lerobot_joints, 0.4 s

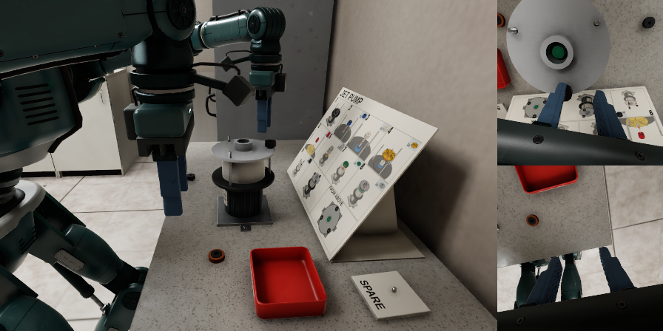R joints 114 62 -98 116 -74 96 -128, 392 -267 217, 0 1 -100, 1 -100 -1, 50. L joints 103 15 -92 68 101 -95 -144, 542 60 214, 0 0 -100, 29 96 0, 37. Torso joints 328. Base. Camera 462 -614 404, 6 92 -40, 100 -6 0
{"right_j1.pos": 113.6, "right_j2.pos": 62.5, "right_j3.pos": -98.4, "right_j4.pos": 115.5, "right_j5.pos": -74.5, "right_j6.pos": 96.2, "right_j7.pos": -127.6, "right_grip.pos": 45, "left_j1.pos": 102.6, "left_j2.pos": 14.8, "left_j3.pos": -92.1, "left_j4.pos": 68.0, "left_j5.pos": 100.7, "left_j6.pos": -95.5, "left_j7.pos": -143.5, "left_grip.pos": 33, "t1.pos": 327.9, "forward.pos": 0.0, "left.pos": 0.0, "turn_left.pos": 0.0}

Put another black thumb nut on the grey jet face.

{"right_j1.pos": 113.7, "right_j2.pos": 62.4, "right_j3.pos": -98.3, "right_j4.pos": 115.5, "right_j5.pos": -74.4, "right_j6.pos": 96.4, "right_j7.pos": -127.6, "right_grip.pos": 45, "left_j1.pos": 106.3, "left_j2.pos": 32.1, "left_j3.pos": -95.1, "left_j4.pos": 86.5, "left_j5.pos": 103.6, "left_j6.pos": -94.3, "left_j7.pos": -94.1, "left_grip.pos": 33, "t1.pos": 326.9, "forward.pos": 0.1, "left.pos": 0.0, "turn_left.pos": 0.0}
